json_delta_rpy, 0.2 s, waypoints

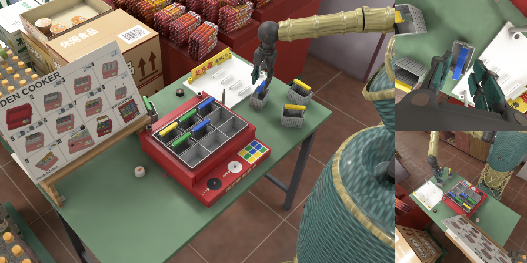R 646 -498 131, 0 1 -100, 99 16 0, 42. Base. Camera 79 664 1233, 41 -52 -75, -79 -61 0

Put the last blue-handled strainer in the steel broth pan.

{"arm": {"position": {"x": 0.0, "y": -9.1, "z": -0.8}, "rotation": {"roll": -0.6, "pitch": 0.0, "yaw": -0.1}}}
